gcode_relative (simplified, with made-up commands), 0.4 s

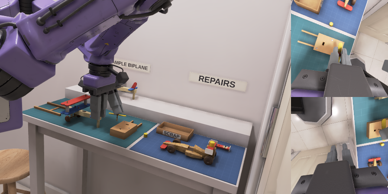R 358 -138 122, 0 0 -100, 96 28 0, 17. L 483 -87 94, 13 -48 -87, -88 -45 11, 10. Base. Camera -89 -726 409, 71 64 -29, 69 -72 10

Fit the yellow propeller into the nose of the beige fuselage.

T2 G91 G1 X-7.4 Y25.5 Z14.7 A-4.0 B9.5 C12.7 S0.0
